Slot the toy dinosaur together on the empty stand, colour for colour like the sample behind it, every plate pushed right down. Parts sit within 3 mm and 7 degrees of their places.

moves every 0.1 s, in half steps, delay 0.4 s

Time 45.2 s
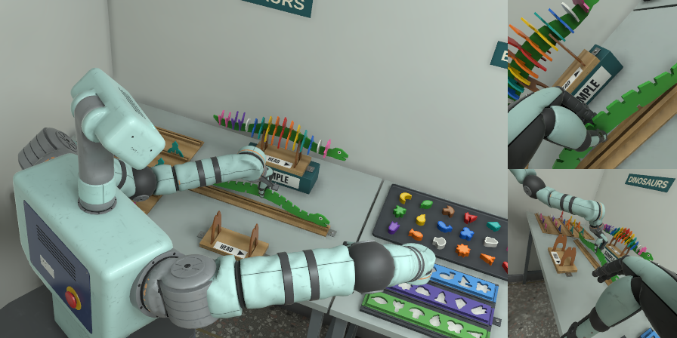C540 R569790514455589502471483594080t513490603i518589604m503590605e559712448 L525816608501600500461500408001t513468604i518455606m504454605e443777566

L471468449e481522492
L460464429500500498500e471524496
L452466416e470530486
L450470410498500498500e473528481
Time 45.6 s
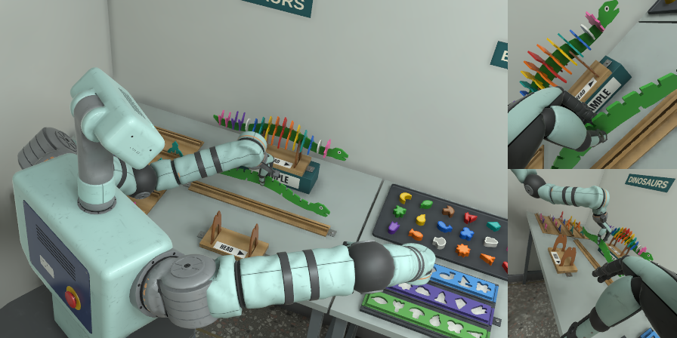C540 R569790513455589502471483594080t513490603i518589604m503590605e559712448 L524805606501600500461500408001t513468604i518456606m504454605e443776566

L452480412e475524481
L455490419e479522479
L463502434496500501500e482520482
L473514449e482518484
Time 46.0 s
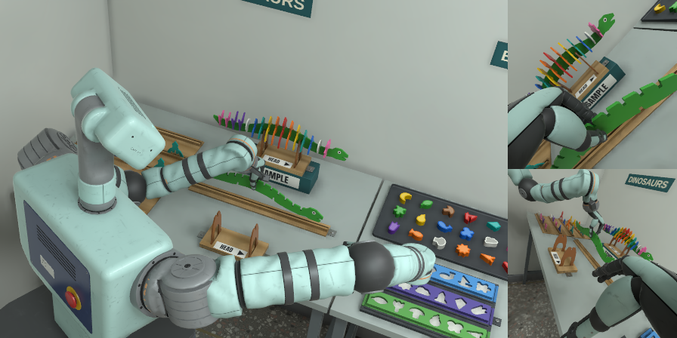C540 R569790513455589502471483594080t513490603i518589604m503590605e559712447 L515797589502600500461501408001t513468604i518456606m504454605e435784563

L482520470
L490520487
L495512495
hold
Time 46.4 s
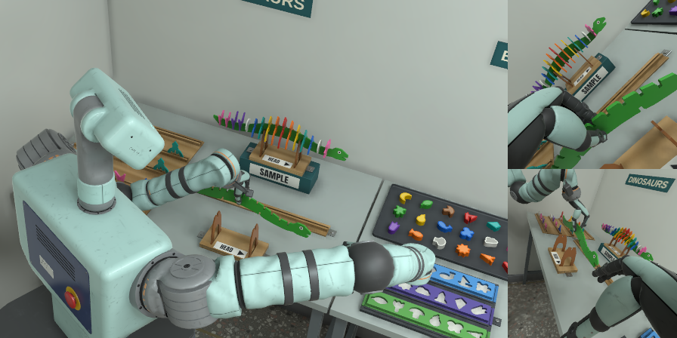C540 R569790513455589502471483594080t513490603i518589604m503590605e559712448 L507796575503600499461500408001t513468604i518456606m504454605e431788559

Lt502496499m500501500
hold
hold
L496498501504490497500
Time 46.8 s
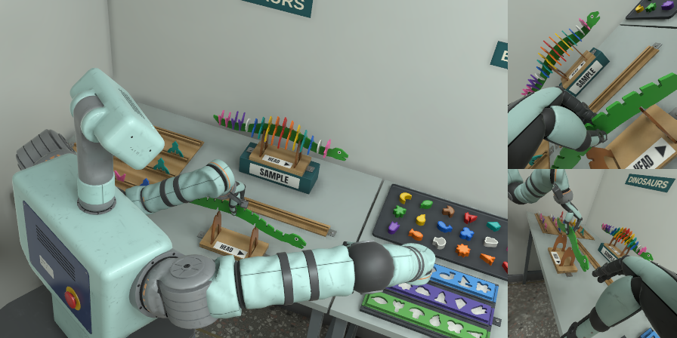C540 R569790513455589502471483594080t513490603i518589604m503590605e559712448 L505800570503600498461499408001t513468604i518456606m504454605e428790558

L494500499507482495500
L496502499506486497500
L498502498
L498504500
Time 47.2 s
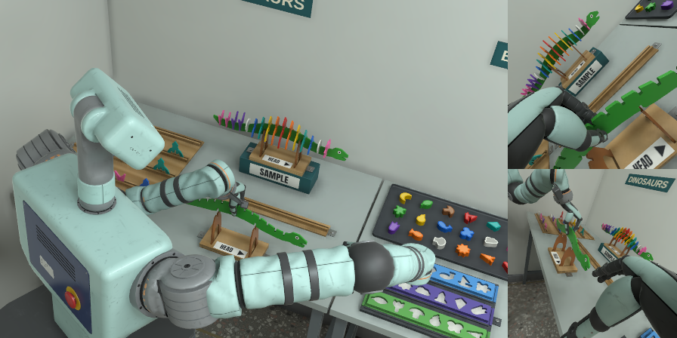C540 R569790513455589502471483594080t513490603i518589604m503590605e559712448 L505800570503600498461499408001t513469605i518456606m504454606e428790558

L496508501
L496508501
L498508500
L498506500
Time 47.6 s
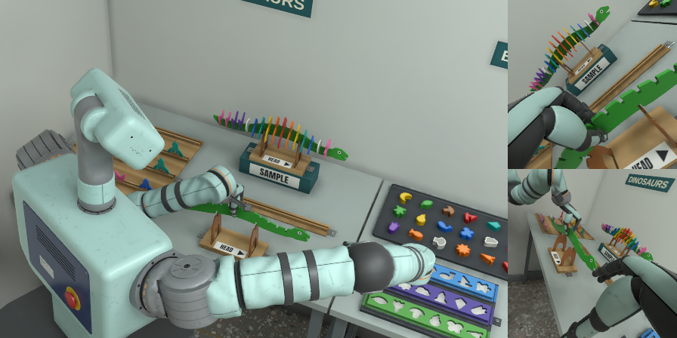C540 R569790513455589502471483594080t513490603i518589604m503590605e559712448 L505801570504600502470503405001t513469605i518456606m504454605e429791555

L498502500
hold
hold
hold
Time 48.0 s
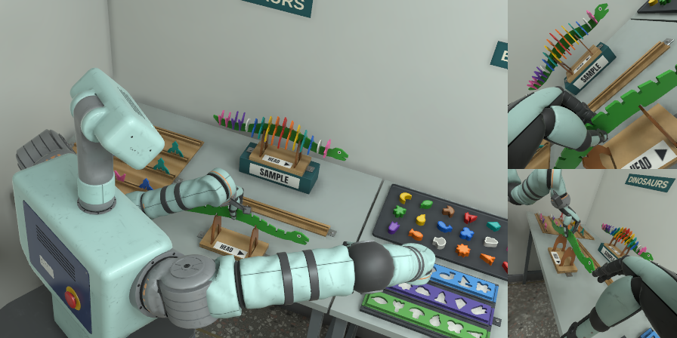C540 R569790513455589502471483594080t513490603i518589604m503590605e559712448 L505804570504600502470503405001t513469605i518456606m504454606e428791555

hold
L496498499
hold
hold
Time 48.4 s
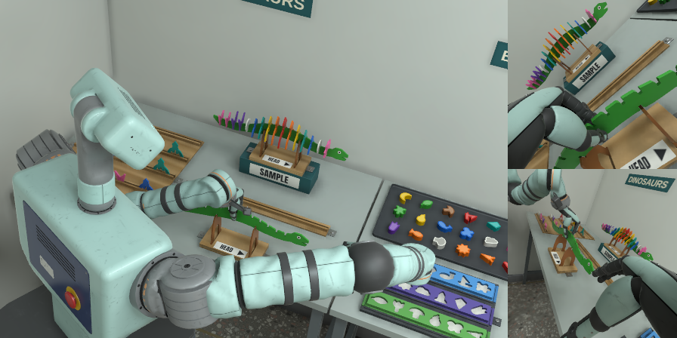C540 R569790513455589502471483594080t513490603i518589604m503590605e559712448 L505805570504600502470503405001t513469605i518456606m504454606e427791556

L498496500
Lt500495498
L498496500502504498500
L498498500502506498500
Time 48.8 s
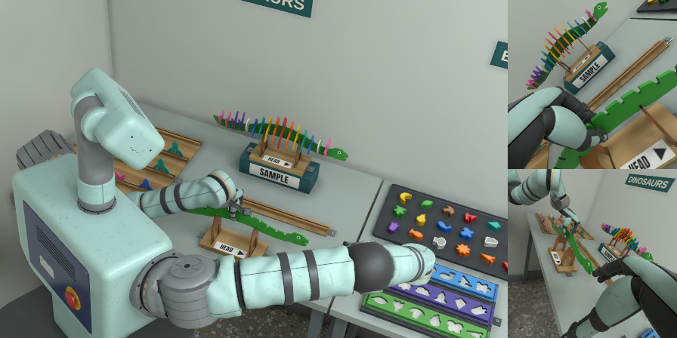C540 R569790513455589502471483594080t513490603i518589604m503590605e559712448 L505805570504600502470503405001t513469605i518456606m504454606e427791556

L496502501502504500500
L498506500
L498506500500500502500
L498506500500500502500
